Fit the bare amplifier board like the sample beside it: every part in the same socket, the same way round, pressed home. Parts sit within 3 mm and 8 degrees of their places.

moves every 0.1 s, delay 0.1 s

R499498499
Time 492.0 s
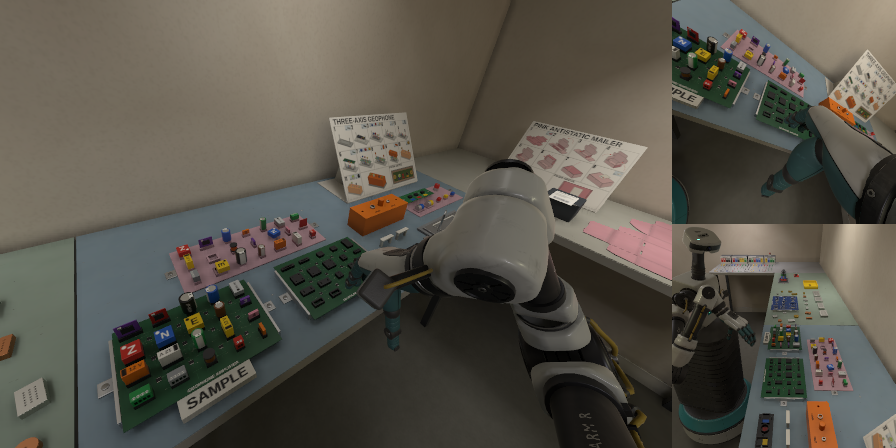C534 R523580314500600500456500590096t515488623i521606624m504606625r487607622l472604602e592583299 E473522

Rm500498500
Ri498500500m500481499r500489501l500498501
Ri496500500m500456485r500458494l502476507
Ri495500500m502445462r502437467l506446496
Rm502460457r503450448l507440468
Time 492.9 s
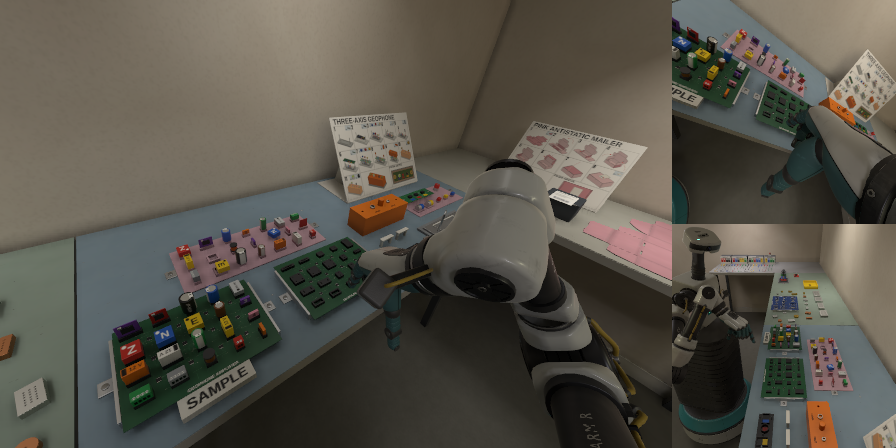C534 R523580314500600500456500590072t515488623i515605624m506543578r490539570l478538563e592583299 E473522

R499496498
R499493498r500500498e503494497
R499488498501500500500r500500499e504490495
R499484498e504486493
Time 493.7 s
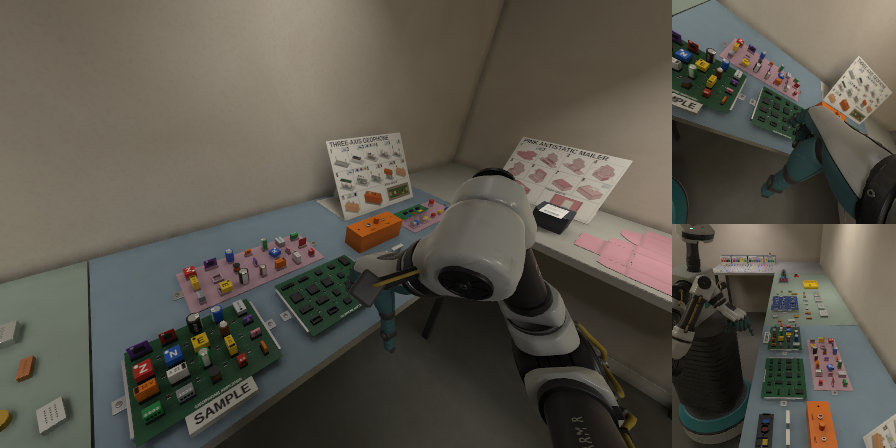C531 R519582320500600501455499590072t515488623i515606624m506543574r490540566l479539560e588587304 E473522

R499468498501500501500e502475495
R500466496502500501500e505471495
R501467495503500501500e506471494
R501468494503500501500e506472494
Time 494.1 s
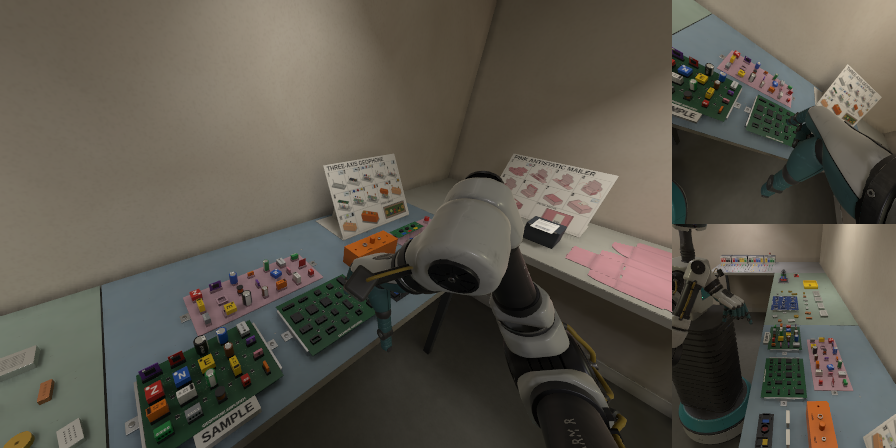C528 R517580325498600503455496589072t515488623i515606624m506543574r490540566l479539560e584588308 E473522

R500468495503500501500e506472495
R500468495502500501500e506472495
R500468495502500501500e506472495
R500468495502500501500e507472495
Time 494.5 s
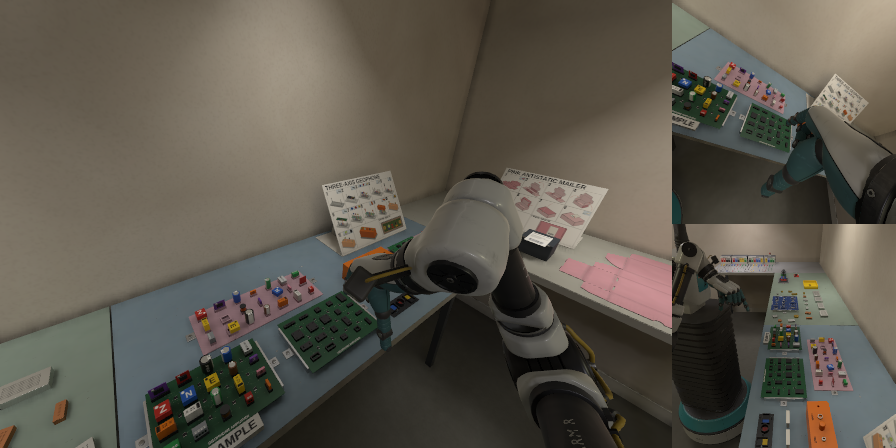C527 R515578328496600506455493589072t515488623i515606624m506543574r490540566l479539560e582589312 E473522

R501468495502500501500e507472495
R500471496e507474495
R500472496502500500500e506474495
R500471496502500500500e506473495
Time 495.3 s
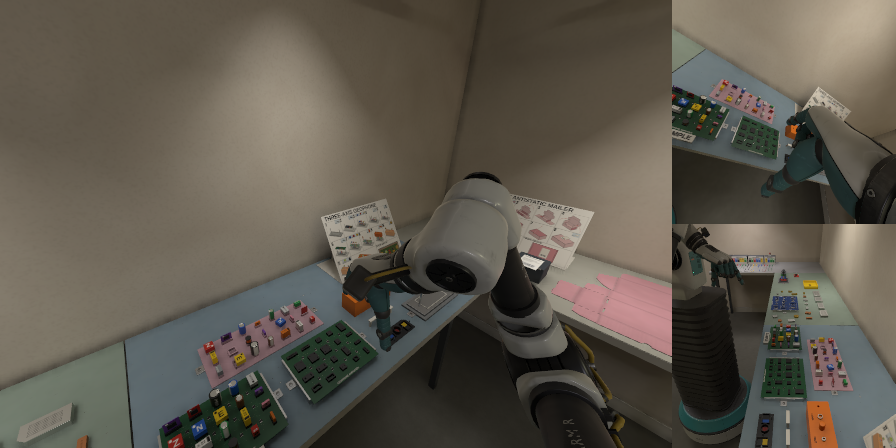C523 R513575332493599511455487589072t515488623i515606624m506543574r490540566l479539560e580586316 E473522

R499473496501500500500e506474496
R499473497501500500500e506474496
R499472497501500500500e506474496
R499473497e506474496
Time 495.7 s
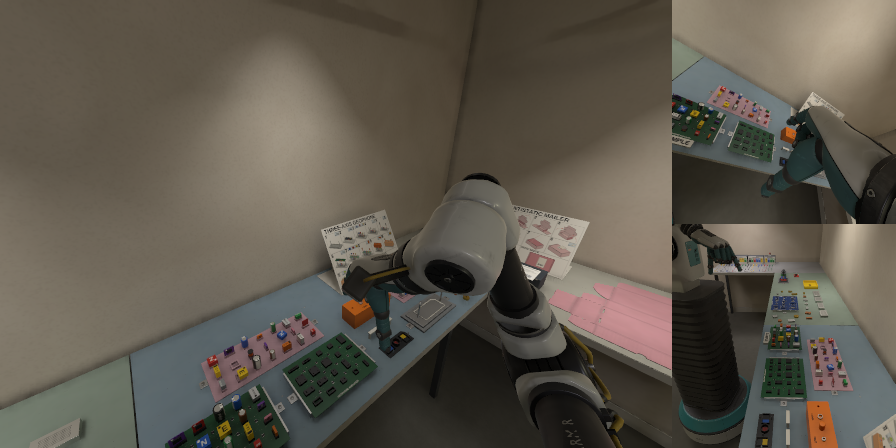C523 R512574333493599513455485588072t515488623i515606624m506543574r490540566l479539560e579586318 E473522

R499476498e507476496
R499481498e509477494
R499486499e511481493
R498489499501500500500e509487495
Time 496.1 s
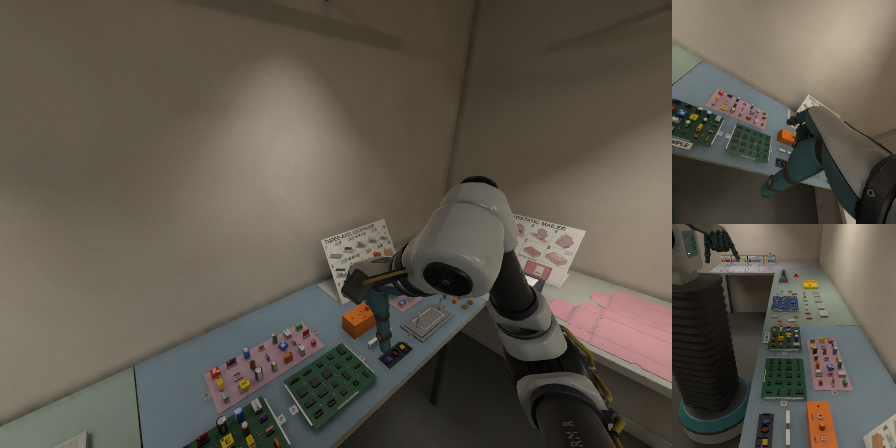C522 R512575334493599513455486588072t515488623i515606624m506543574r490540566l479539560e580587318 E473522

hold
hold
hold
hold
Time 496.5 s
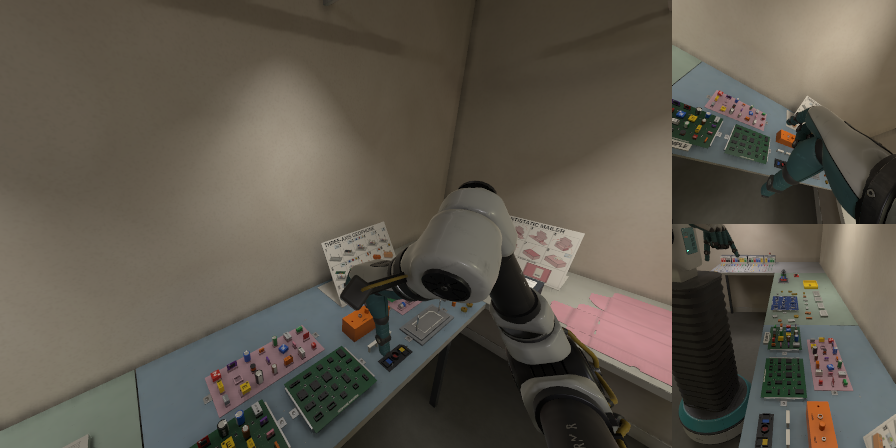C522 R512575334493599513455485588072t515488623i515606624m506543574r490540566l479539560e580587317 E473522

hold
hold
R497497499
R496497498499500501500
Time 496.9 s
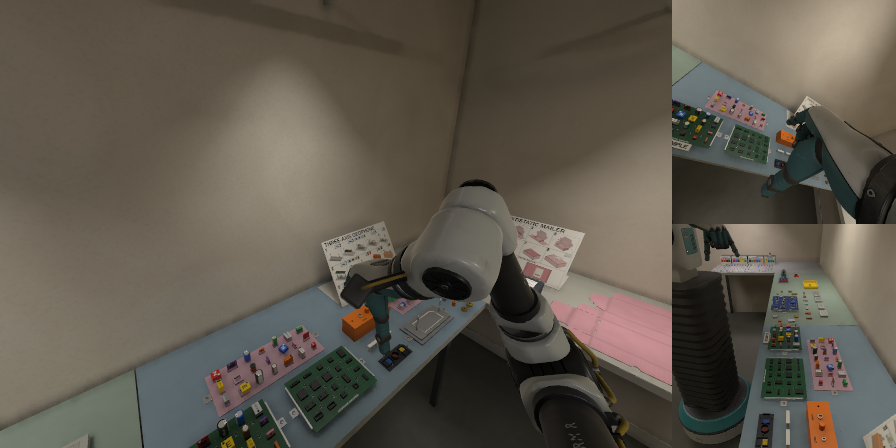C522 R512575334493599513455485588072t515488623i515606624m506543574r490540566l479539560e580587317 E473522

R495498497498500503500
R493499496498499504500
R491500495497499505500
R488500494495500507500
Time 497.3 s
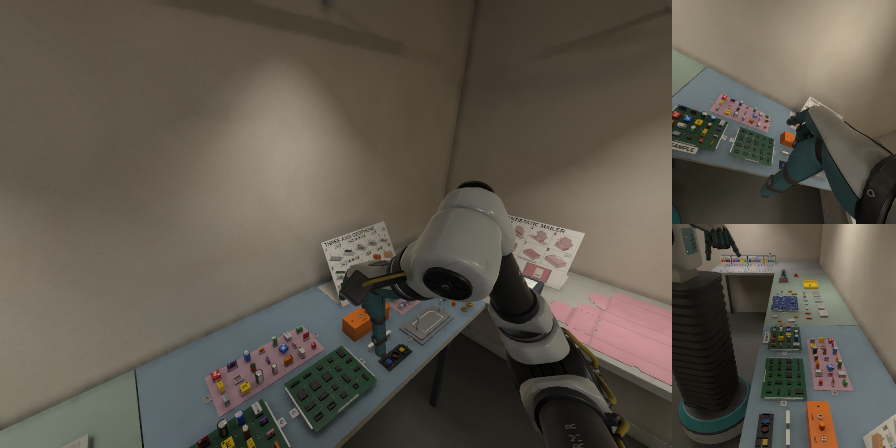C522 R510576332488599510455486588072t515488623i515606624m506543574r490540566l479539560e580587317 E473522

R486499493493500508500
R484499491492499509500
R483499489491499511500
R482499488489500513500
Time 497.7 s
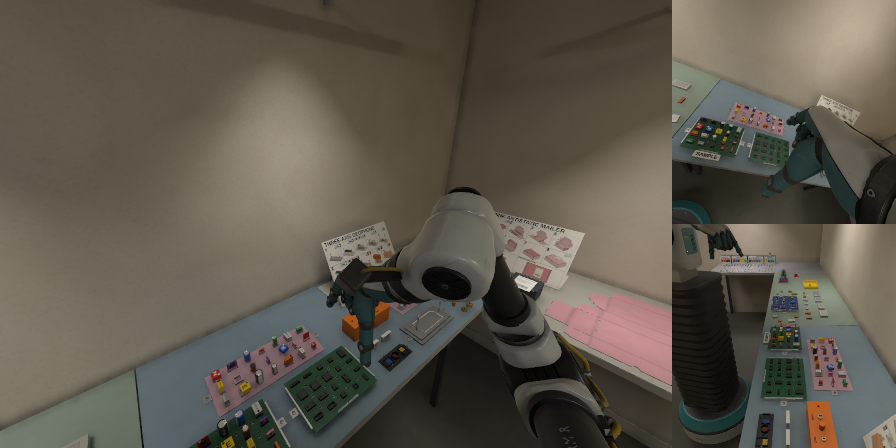C522 R503576328474596498456490589072t515488623i515606624m506543574r490540566l479539560e578590317 E473522

R481498487486500514500
R480497485484500515500
R479495484482501516500
R478492482480501517500
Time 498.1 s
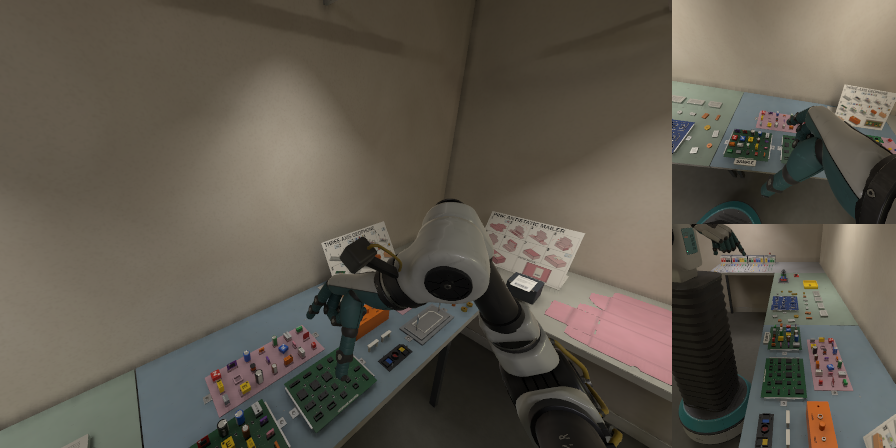C522 R494575322453585476458502591072t515488623i515606624m506543574r490540566l479539560e578594315 E473522

R479490482478501517500
R480487482475502517500
R481484483471502518500
R483481484469503518500
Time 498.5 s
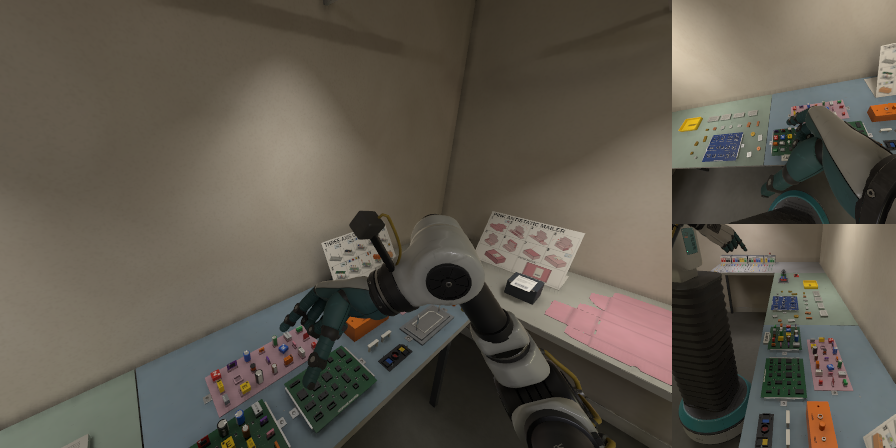C522 R485569313433556451457525587072t515488623i515606624m506543574r490540566l479539560e576599313 E473522

R485478486466503518500
R487475489463503518500
R490473494460503518500
R494472500458503517500
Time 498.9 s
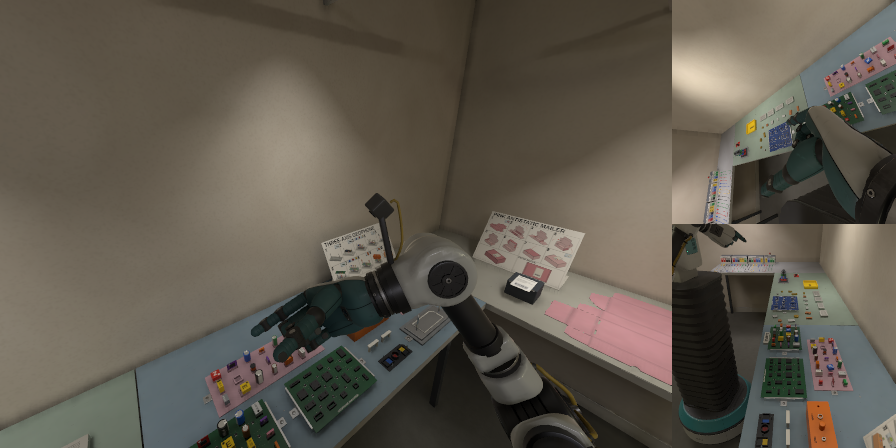C522 R480557309422504438450556566072t515488623i515606624m506543574r490540566l479539560e576605310 E473522

R497471505454502516500
R500470512451501516500
R503470521448501517500
R507472529446500519500
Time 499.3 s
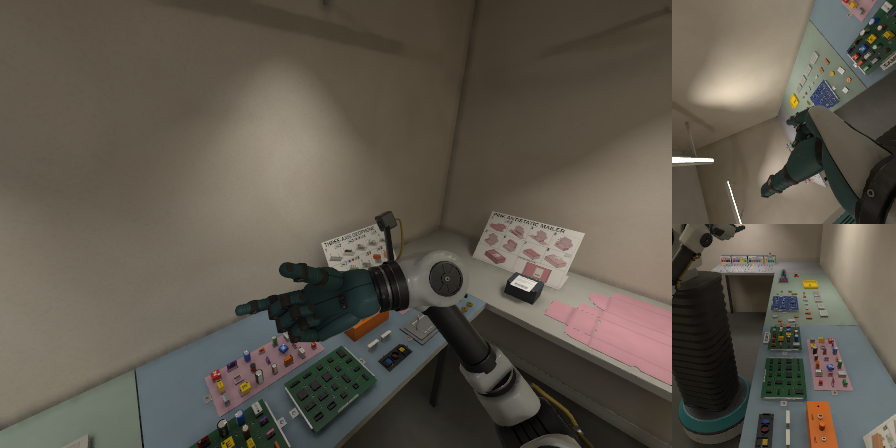C522 R481543315427445460435574518072t515488623i515606624m506543574r490540566l479539560e575611305 E473522

R512475538445499521500
R516480544446499521500
R518486549448499522500
R520494551452499523500
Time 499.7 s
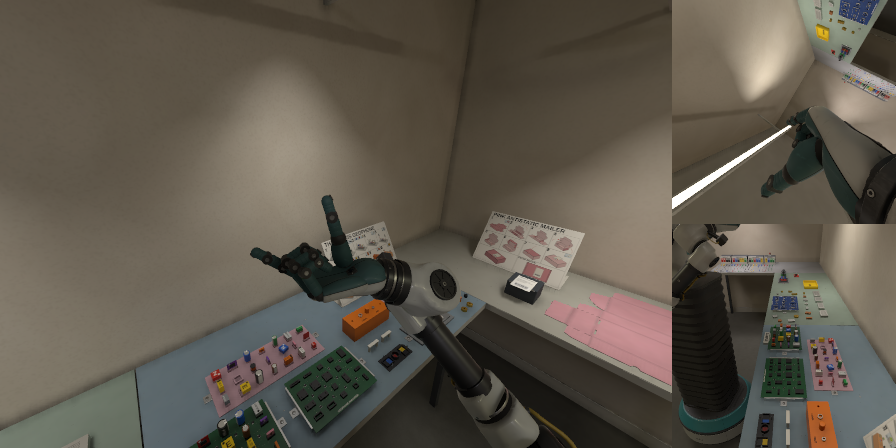C522 R489533336450415519416542467072t515488623i515606624m506543574r490540566l479539560e574618299 E473522

R522503553454500524500
R523514554454501523500
R523525554454501523500
R523537553453501523500
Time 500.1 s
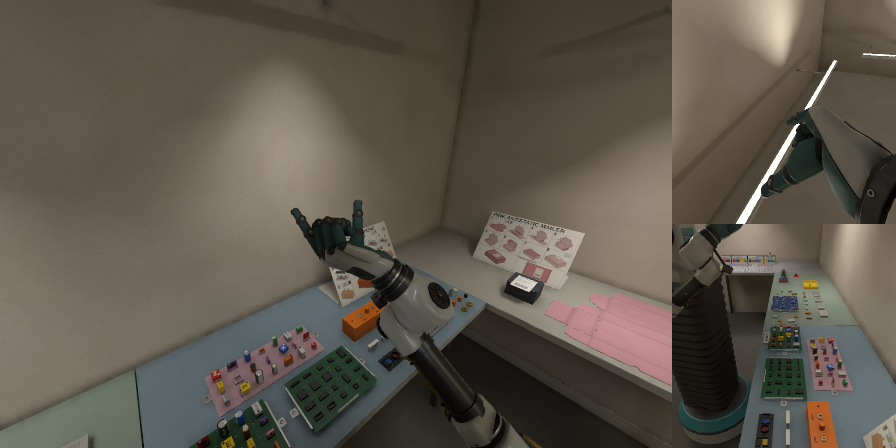C522 R501540363477436574411483457072t515488623i515606624m506543574r490540566l479539560e571625292 E473522

R521549549453501523500
R518559544454501524500
R514567537454502523500
R511574528454502522500
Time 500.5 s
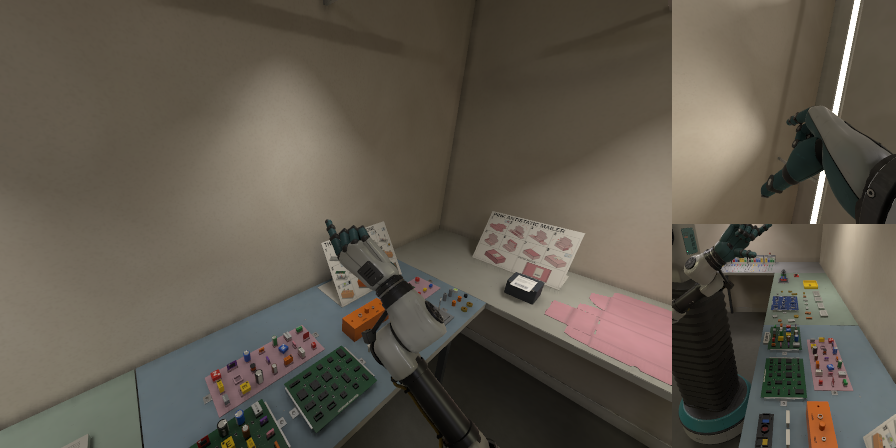C522 R510568384490495599427433490072t515488623i515606624m506543574r490540566l479539560e568631284 E473522

R508580518454503522500
R505583508454504521500
R502586498454505520500
R499585488456505518500
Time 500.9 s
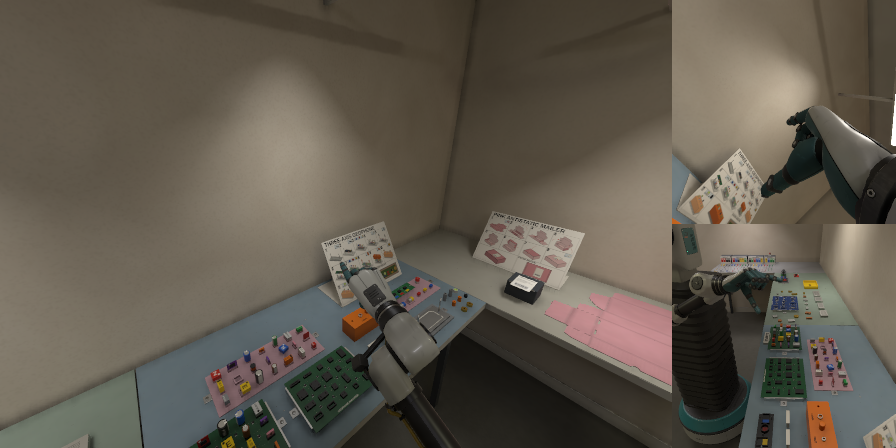C522 R513608388486557581452425545072t515488623i515606624m506543574r490540566l479539560e564635276 E473522

R497583478457506516500
R495579470457506514500
R492574465459506512500
R488568464461505508500
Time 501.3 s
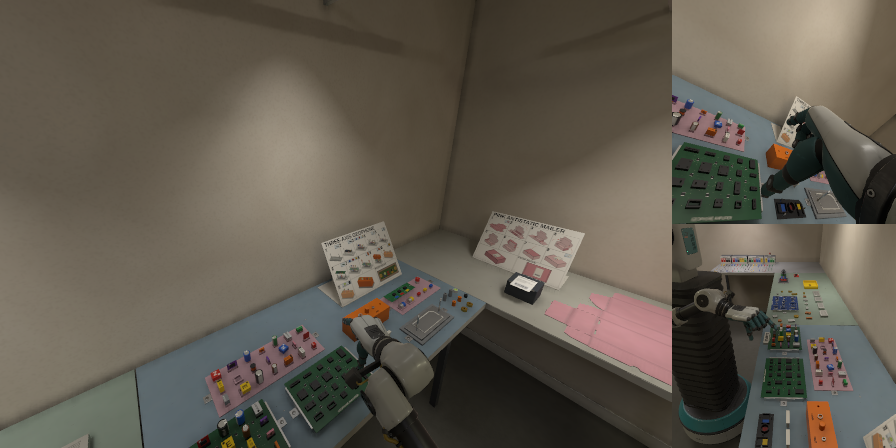C522 R511645374474590534472459587072t515488623i515606624m506543574r490540566l479539560e561639268 E473522

R482559470466500502500
R475544484476492496500
R471525501488486492500
R470511511497484492500
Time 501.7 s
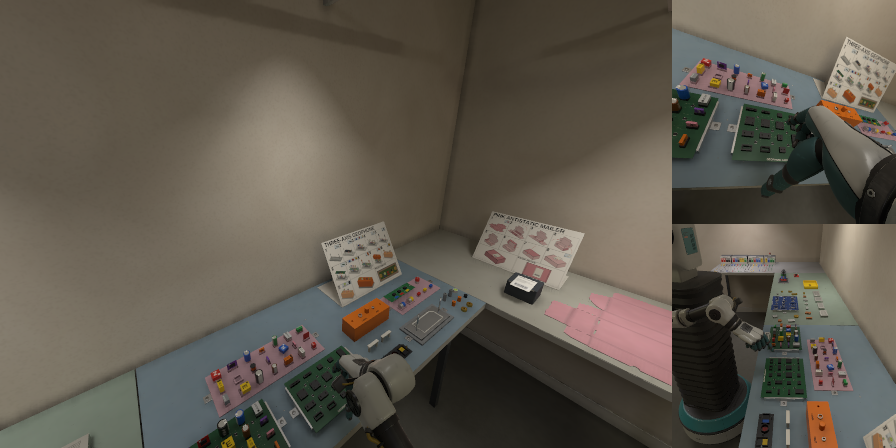C522 R501665365477597497463494593072t515488623i515606624m506543574r490540566l479539560e548641272 E473522

R471503513500483493500
R471500511501483493500
R471497509502483494500
R470495507503483495500
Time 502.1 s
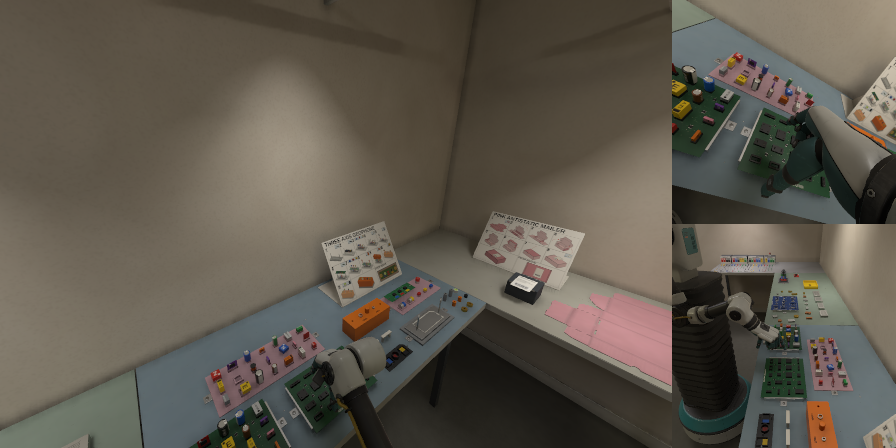C522 R489666370488599493440498580072t515488623i515606624m506543574r490540566l479539560e533638281 E473522

R471494506503484496500
R472493505502485497500
R472491503502485497500
R474491502503485497500
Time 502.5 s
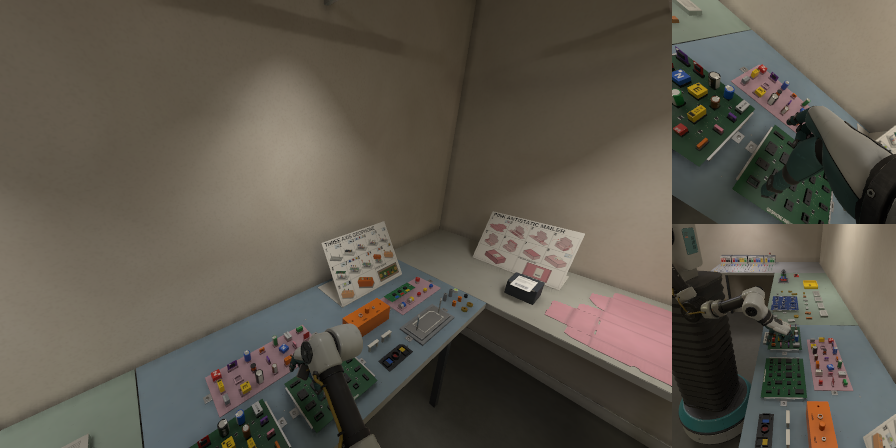C522 R477664373495600494423500564072t515488623i515606624m506543574r490540566l479539560e522633288 E473522

R476491501503486498500
R479490500502488499500
R480490499502489499500
R482491499502490499500
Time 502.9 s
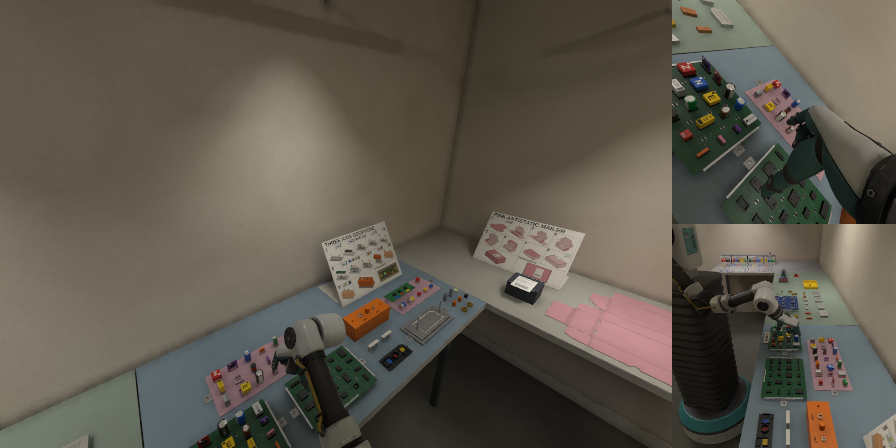C522 R468661374498600497412500548072t515488623i515606624m506543574r490540566l479539560e515628292 E473522

R485492499502492499500
R488493499502493499500
R490494499501494499500
R493495498501496500500
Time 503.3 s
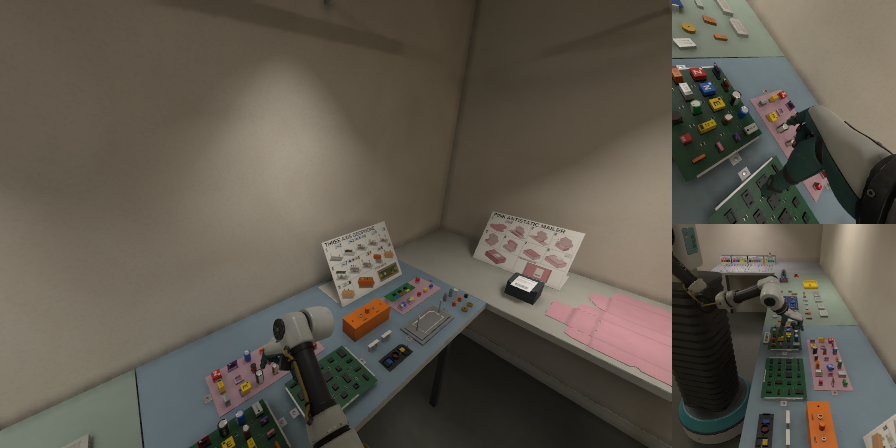C522 R462659374500600499407500537072t515488623i515606624m506543574r490540566l479539560e510625294 E473522

R495496498501498500500
hold
hold
hold
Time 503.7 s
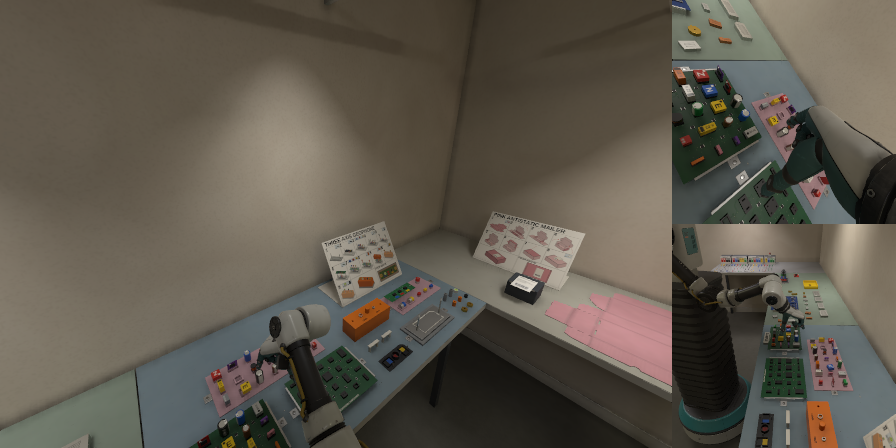C522 R461658374500600500407500536072t515488623i515606624m506543574r490540566l479539560e509625294 E473522

hold
hold
R500497498
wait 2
Rt500501500i500499500
R500500499500499500500t500512501i500489501
R501502500500498500500t500512501i500487501
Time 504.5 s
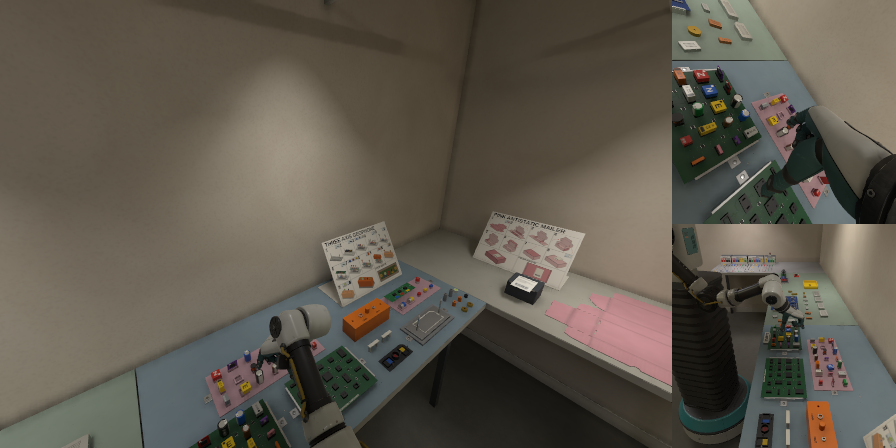C522 R461658373500600500407500536070t515489623i515604624m506543574r490540566l479539560e510625294 E473522

R502503501t500514501i500485501
R502503501500499500500t500513500i500486500
R502503500500498500500t500513500i500487500
R502502500t500513500i500488500
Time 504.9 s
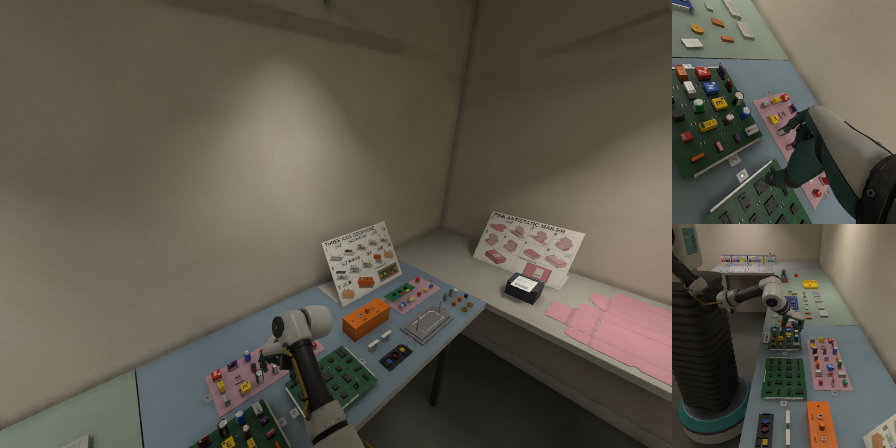C522 R462659374500600500406500534045t515505625i515586625m506543574r490540566l479539560e511625295 E473522

R502502501500498500500t500512500i500488500
R502503501t500510500i500488500
R502503501501499500500t500509500i500489500
R502504501500498500500t500509500i500496500
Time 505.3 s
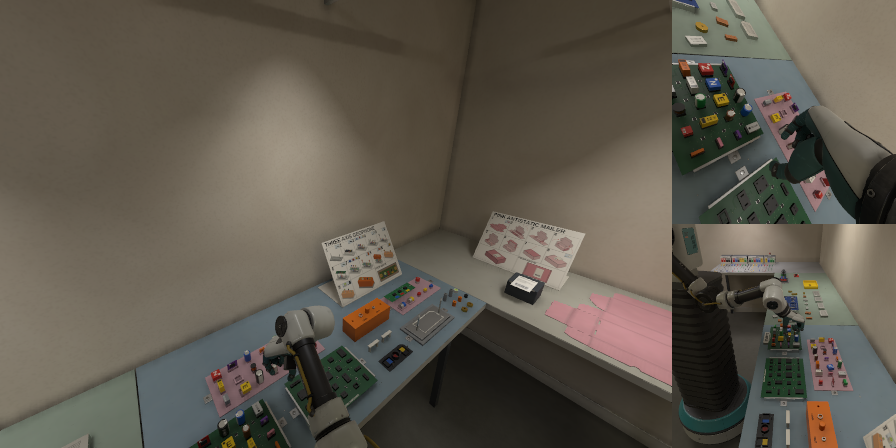C522 R463662375500600500405500531020t515521624i516569625m506543574r490540566l479539560e512625296 E473522

R503504501500498500500t500509500i500495500
R503504501500498500500t500504500
R503505501500498500500i500499500
R503505502501497500500t501509497i501491497m500500499r500500499l500500499
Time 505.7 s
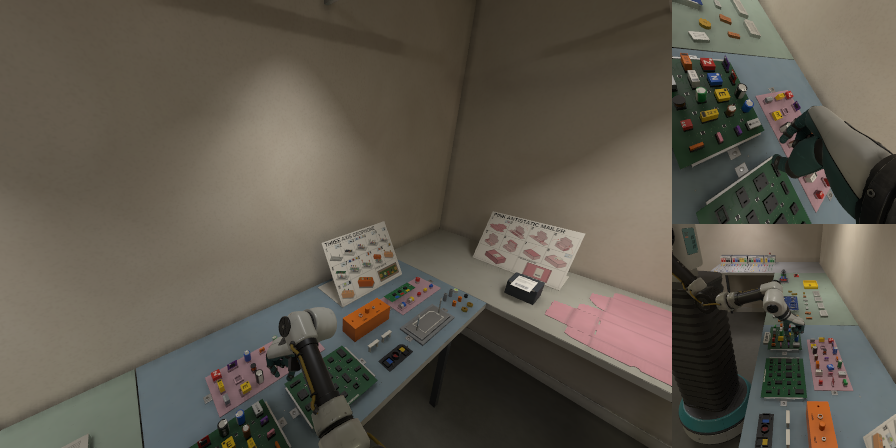C522 R465664376500600499404500528009t515530625i516563625m506543574r490540566l479539560e513624298 E473522

R503505502t500501500i500499500m500501500r500501500l501500500
R503505501500498500500t500507498i500493498m500500499r500500499l500500499
R503504501500497500500t501512496i502488496m500500497r500500497l500500497
R503504501t499498501i499503501m500500501r500500501l500500501
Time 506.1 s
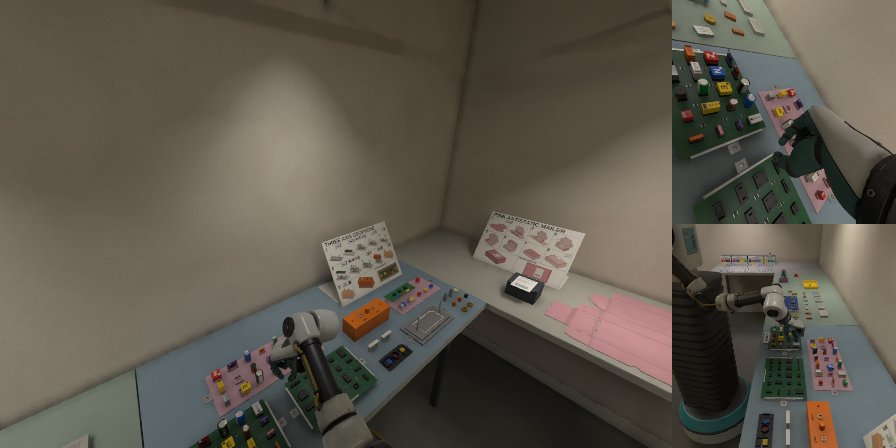C522 R466667377500600500403500525003t516534624i516560624m506544574r490540566l479539559e514624299 E473522

R502504501500498500500t499493502l500500501
R502503501r500500502
R502502501500499500500
R501502500500499500500i500501500
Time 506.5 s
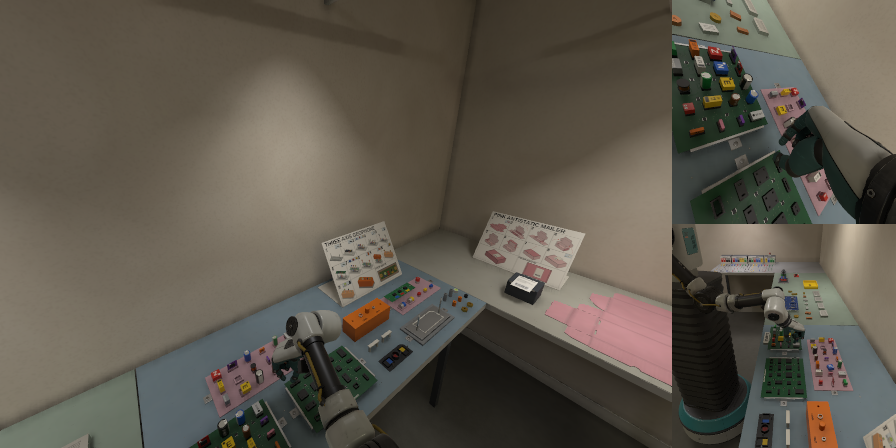C522 R467669378500600500402500522005t515532624i515561625m506544574r490540566l478539559e515623300 E473522

R501501500500499500500
R501501500501499500500
R501501500501499500500
R501502499500499500500
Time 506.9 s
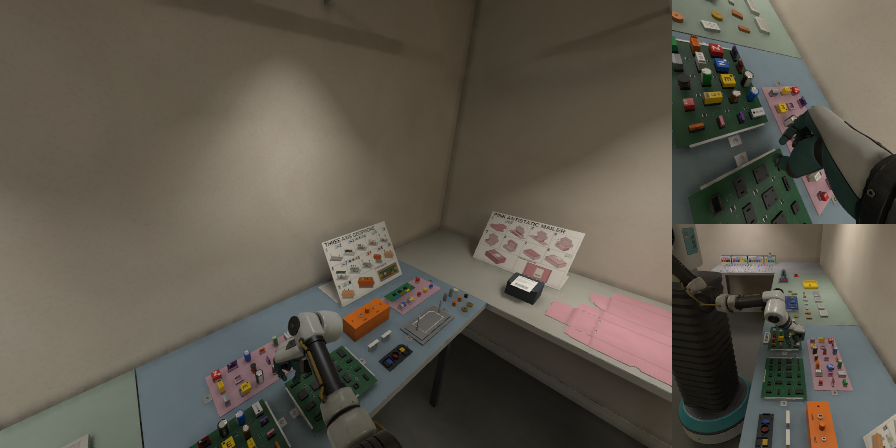C522 R468671379500600500402500520006t515531624i516562625m506544575r490540566l478539559e516622301 E473522

R501501500500499500500
R501501500500499500500
R500500500500499500500
R500499499
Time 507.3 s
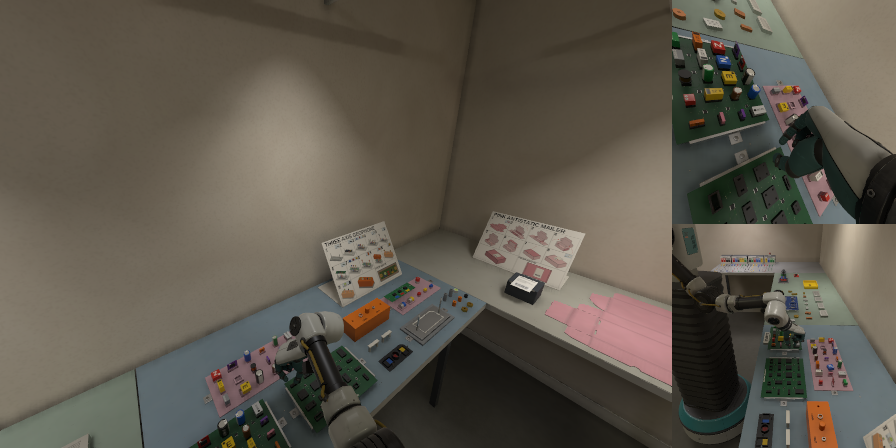C522 R469672379500600500402500519006t515531624i516562625m506544575r490540566l478539559e516621302 E473522

hold
hold
hold
R500499498 B500499501
R501499498 B501499502
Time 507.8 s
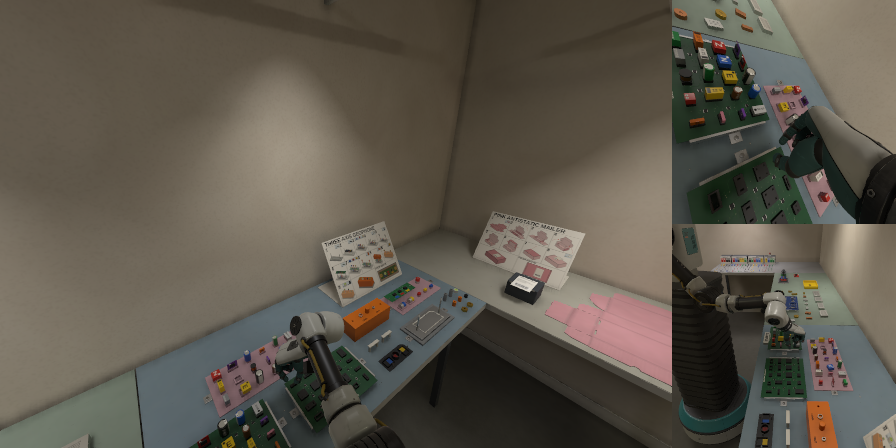C522 R469672379500600500402500519006t515531624i516562625m506544575r490540566l478539559e516621302 E473522

R503498497500501500500 B501498504
R503498497 B501497505
R504498496500501500500 B502495507
R505498496500502500500 B503494508
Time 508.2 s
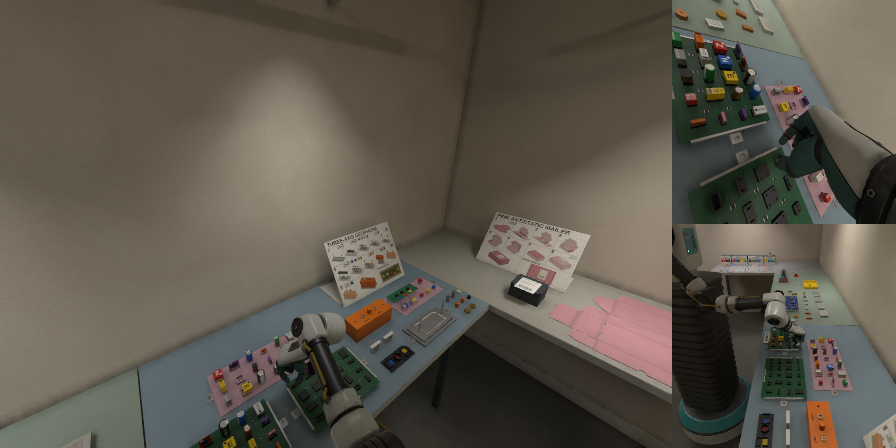C522 R470672379500600500402500520006t515531624i516562625m506544575r490540566l478539559e517622301 E473522

R506499496500502500500 B503493509
R506499496500502500500 B503493511
R506498494500503500500 B503492512
R507498493500503500500 B504491513
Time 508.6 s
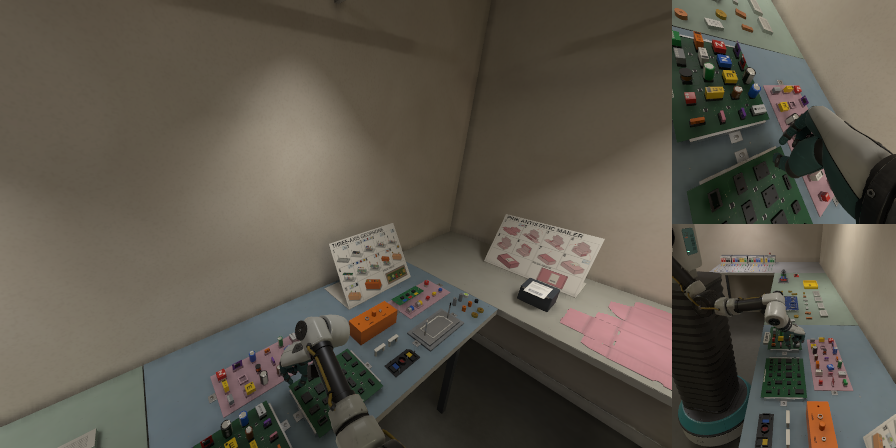C522 R473672377500600500403500524006t515531624i516562625m506544575r490540566l478539559e520626298 E473522

R508498493500503500500 B504490515
R509498493500503500500 B505490516
R509499493500503500500 B505489517
R509499492500504500500 B506488518
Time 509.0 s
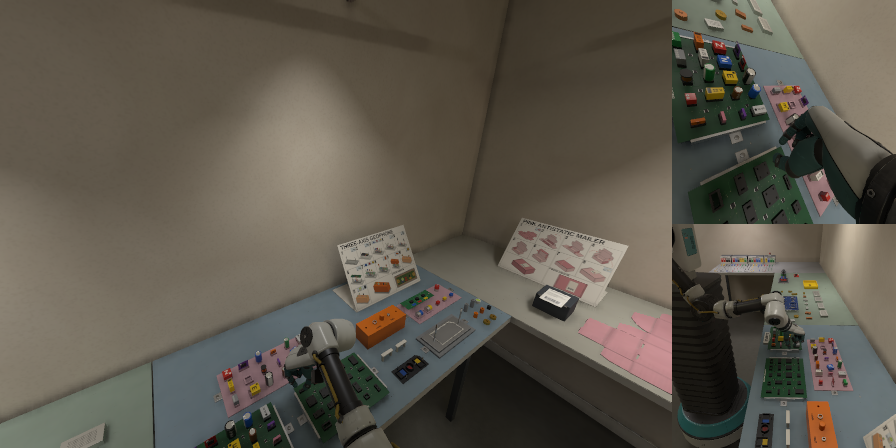C522 R476672375500600500404500527006t515531624i516562625m506544575r490540566l478539559e522628295 E473522

R510498491500504500500 B506487519
R511499490500504500500 B506487519
R511499490500504500500 B506487521
R511498489500504500500 B506486521
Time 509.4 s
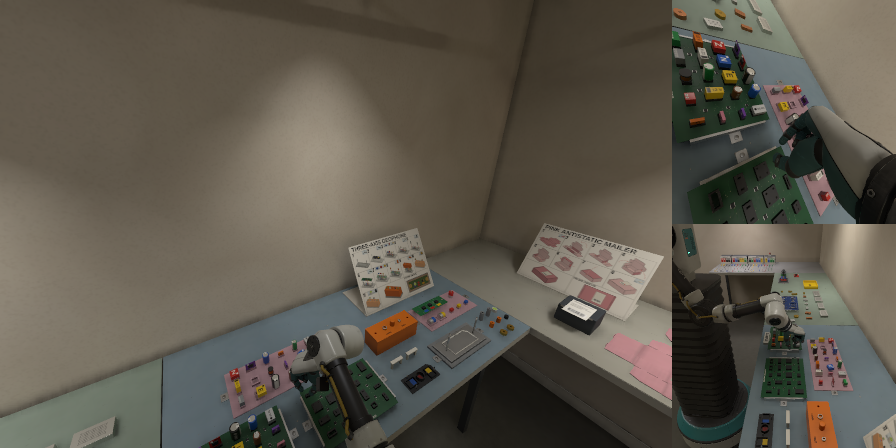C522 R481672371500600500406500534006t515531624i516562625m506544575r490540566l478539559e527633290 E473522

R510498489500504500500 B506485522
R511499489500505500500 B506485523
R512499489500505500500 B507485523
R511498488500505500500 B507485522
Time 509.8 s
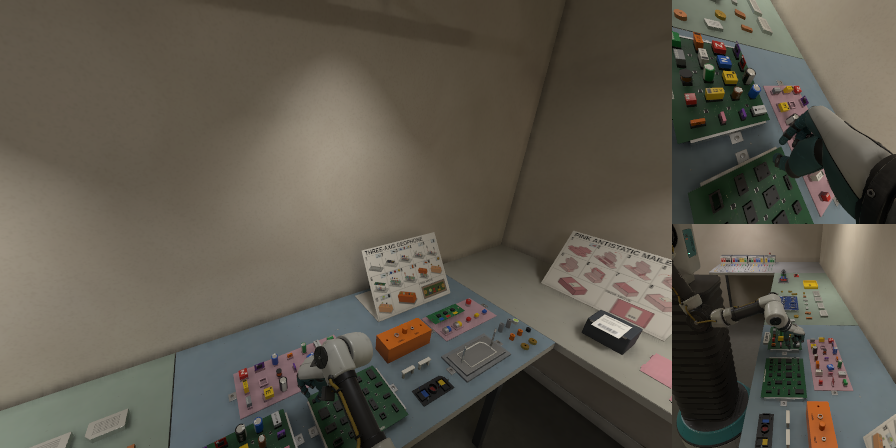C522 R486672366499600500409499541006t515531624i516562625m506544575r490540566l478539559e532636285 E473522

R510498488500505499500 B507485523
R511499488500504499500 B507485524
R511499487500504500500 B507484524
R510499487500505500500 B507484523
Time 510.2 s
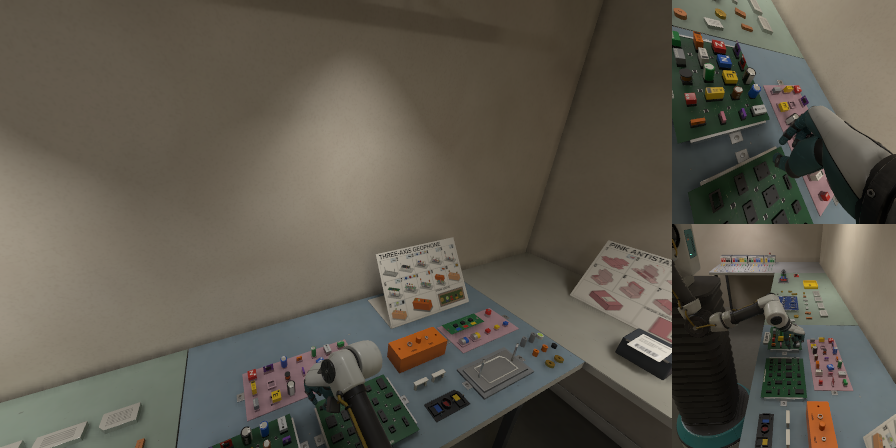C522 R492672361500600500412500547006t515531624i516562625m506544575r490540566l478539559e538639279 E473522

R510498487500505500500 B507485523
R510498488500505500500 B507485523
R509499487500505500500 B507485523
R508499487500504500500 B507485522
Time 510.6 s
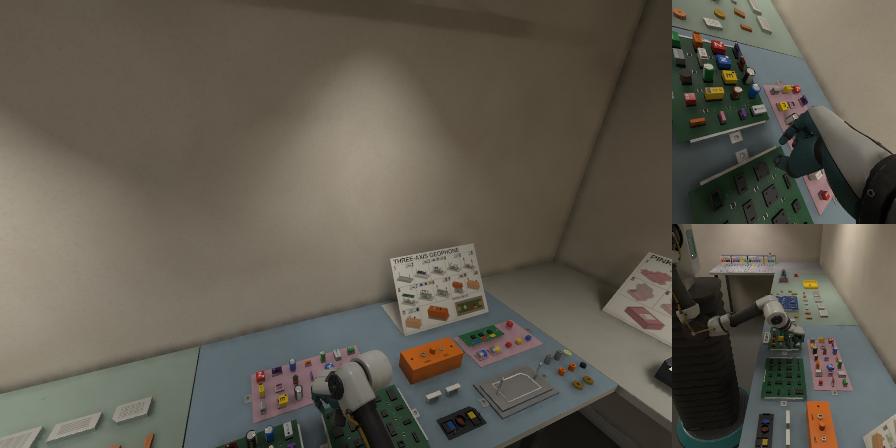C522 R496672356500600500416500554006t515531624i516562625m506544575r490540566l478539559e542641272 E473522

R508499488500504500500 B506486521
R508499488500504500500 B506486521
R508499488500504500500 B506487521
R507499488500504500500 B506487520
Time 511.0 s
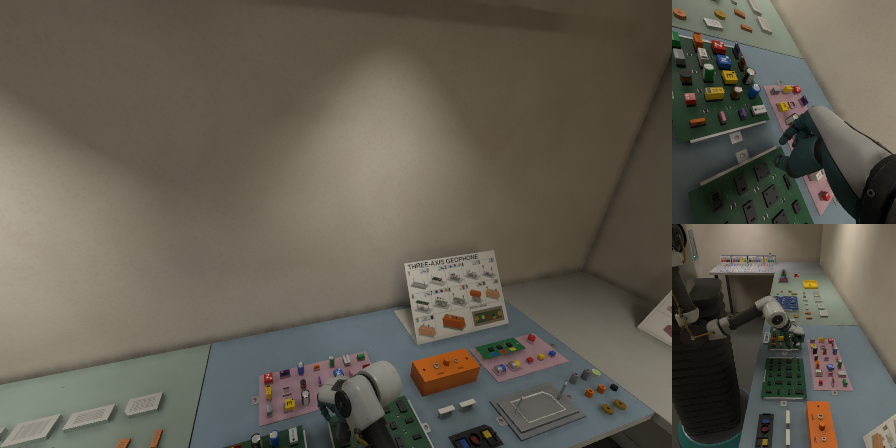C522 R499672352499600500418499558006t515531624i516562625m506544575r490540566l478539559e545642267 E473522

R506498489500504500500 B505488518
R506498490500503500500 B505488517
R506499490500503499500 B505489516
R504499490500503499500 B505490516
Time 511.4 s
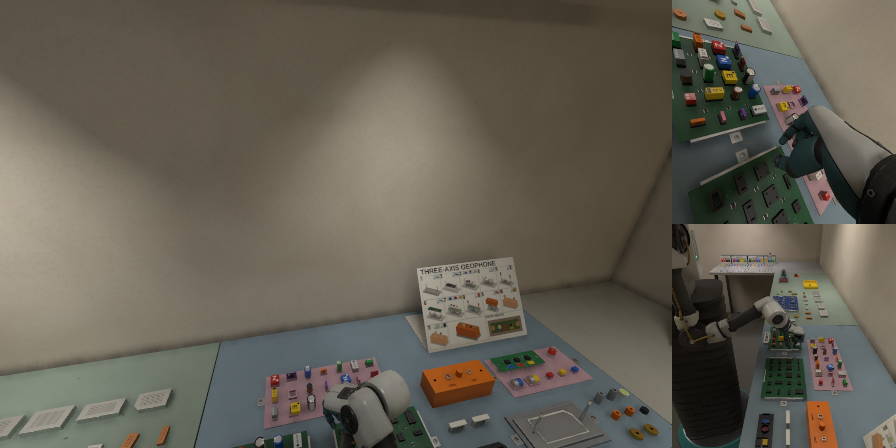C522 R503672347500600501422500563006t515531624i516562625m506544575r490540566l478539559e549643261 E473522

R503499491499503500500 B504491515
R503499492500503500500 B504491513
R504499492500502500500 B503492511
R503499493500502500500 B503493510
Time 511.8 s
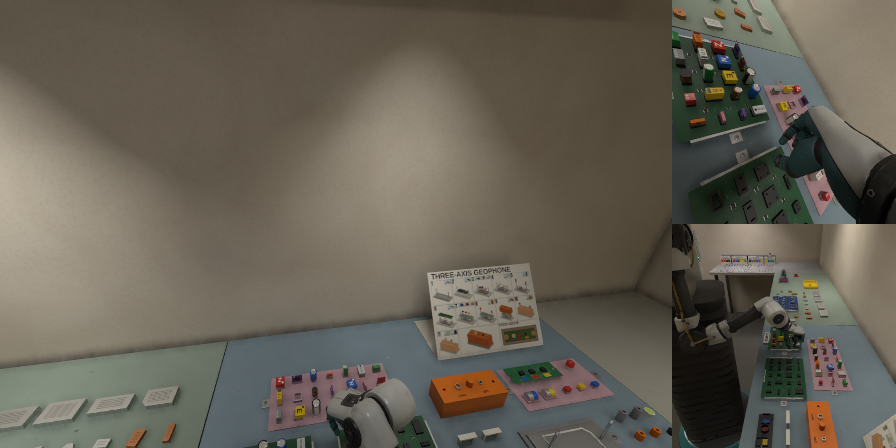C522 R505672343500600500425500566006t515531624i516562625m506544575r490540566l478539559e551643257 E473522

R502499494500502500500 B503494509
R501499495 B502495508
R501498497500501500500 B501496506
R501498497 B501497505
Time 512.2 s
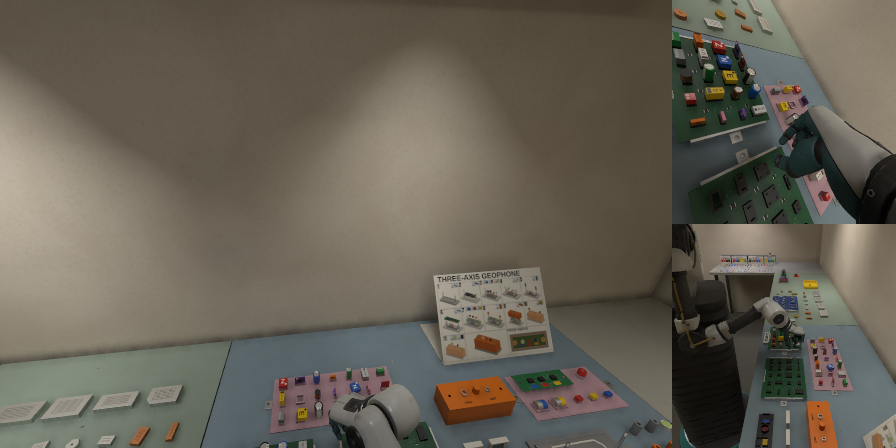C522 R506672341499600500426500568006t515531624i516562625m506544575r490540566l478539559e552643255 E473522

R500499497 B501498503
hold
hold
R499499500500501500500
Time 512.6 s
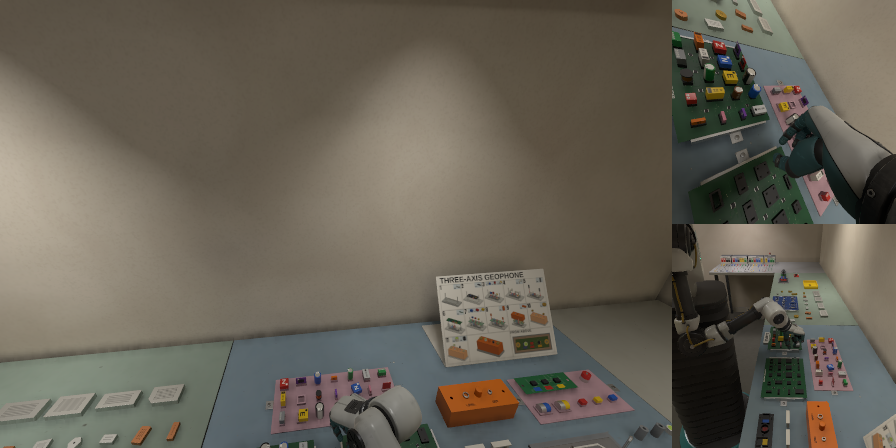C522 R506672341500600500427500568006t515531624i516562625m506544575r490540566l478539559e553643254 E473522

hold
hold
E502501
E515506
E541515
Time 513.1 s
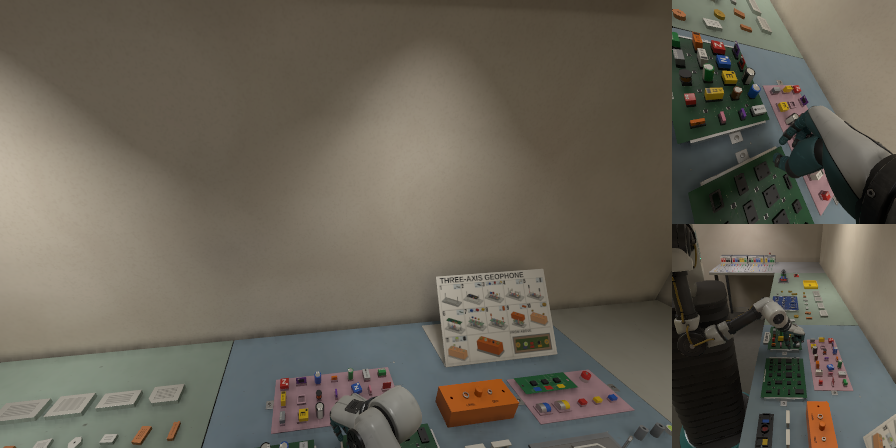C522 R507672341499600500427500569006t515531624i516562625m506544575r490540566l478539559e553643254 E474522

E574527
E605538
E630548
E646553
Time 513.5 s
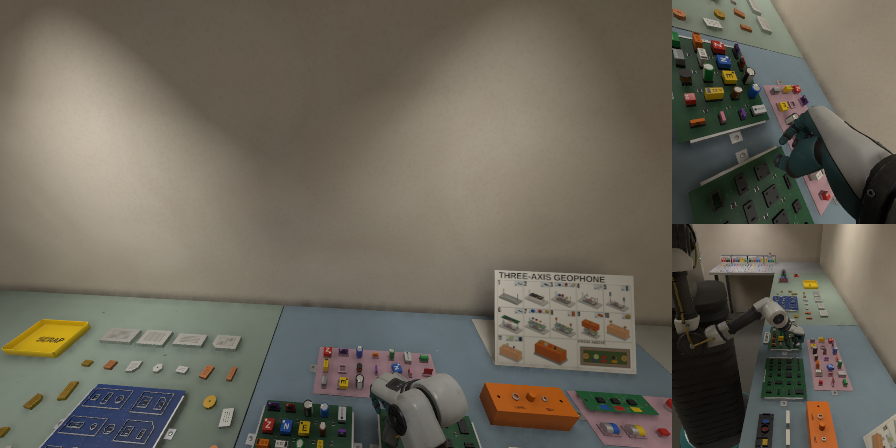C529 R543669334499600500454500589006t515531624i516562625m506544575r490540566l478539559e559640237 E492529

E651555
E644553
E626546
E599537
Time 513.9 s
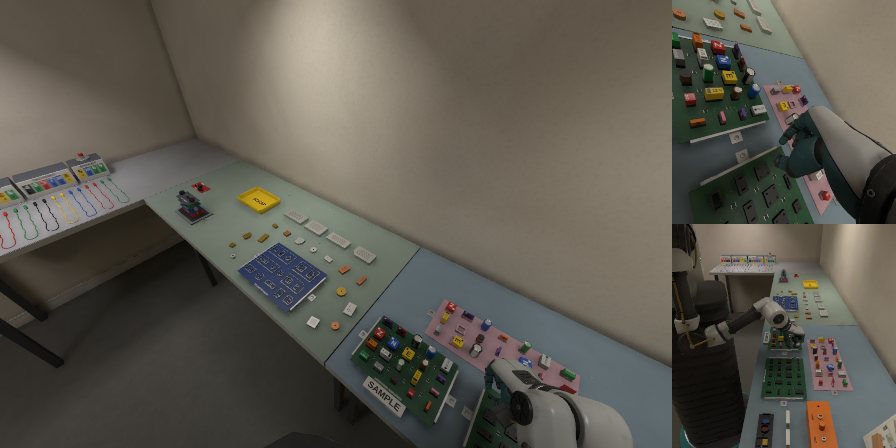C542 R599664289500600500516500599006t515531624i516562625m506544575r490540566l478539559e553635202 E529543

E565524
hold
hold
hold
